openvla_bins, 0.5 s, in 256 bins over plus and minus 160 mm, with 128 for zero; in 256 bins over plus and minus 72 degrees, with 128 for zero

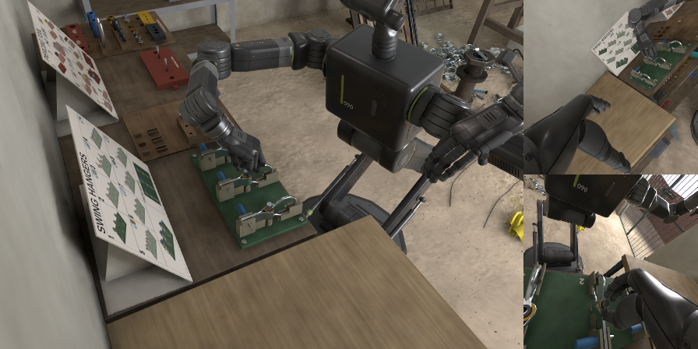R -42 -19 1109, -2 71 71, 100 7 -4, 18, tips 15 30 124, 23 63 125, 6 64 125, -10 40 66, -22 39 59. L 370 -20 806, -2 70 71, 98 -14 17, 96, tips 15 12 123, 21 -106 124, 4 -106 125, -13 -107 122, -28 -104 102. Base. Camera 861, 2 -71 -71

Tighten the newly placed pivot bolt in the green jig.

129 130 129 131 63 62 44 128 130 128 128 126 128 128 125 128 128 128 128 128 128 128 128 128 128 128 128 128 255 128 128 128 128 128 128 128 128 128 128 128 128 128 128 128 128 128 128
